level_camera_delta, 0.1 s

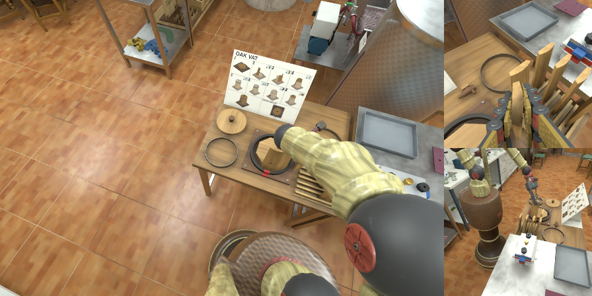R 375 729 368, 65 72 26, 46 -9 -88, 14. Base. Camera 1759, 0 90 44, 100 0 0

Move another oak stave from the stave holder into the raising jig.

R489501506500480500486 B500500500
